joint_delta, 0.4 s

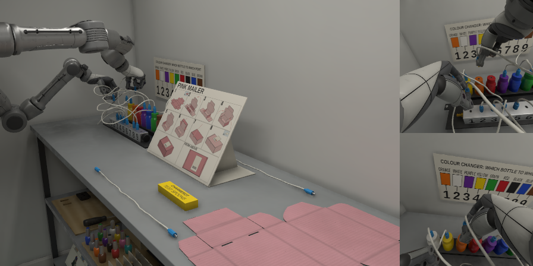R joints 92 12 -86 48 -116 48 -86, 782 182 1031, 12 43 -89, 97 -26 0, 0, tips 18 40 122, 19 63 123, 7 48 68, -11 47 60. L joints 23 13 -2 112 17 -79 39, 691 229 992, 24 -44 -87, -96 -25 -14, 0, tips 18 -40 122, 19 -63 123, 7 -48 68, -11 -47 60. Torso joints 790. Base. Camera -9 -1559 1361, 53 80 -28, 83 -56 -1

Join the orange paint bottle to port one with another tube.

R458490484497452442559500t501505498i501496498m500500500r500500500 L487493508422538521493500t501491497i502508497m500500500r500500500 B500500500
